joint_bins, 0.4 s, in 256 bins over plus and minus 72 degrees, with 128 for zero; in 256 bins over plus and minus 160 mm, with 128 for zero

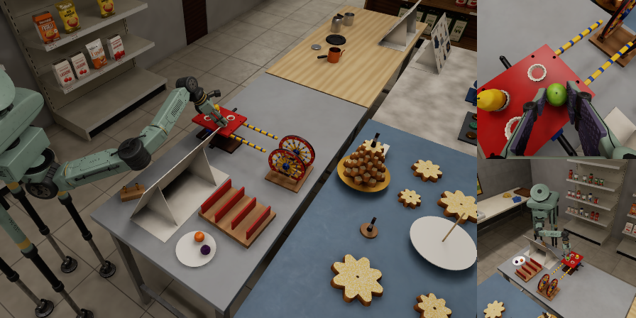R joints -11 105 -80 64 -107 83 50, 798 484 166, 51 23 -83, 42 -91 0, 33. Torso joints 616. Base. Camera 1090 -729 1140, -12 70 -70, 99 17 0

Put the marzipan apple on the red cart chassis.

128 128 128 128 128 128 128 68 128 128 128 128
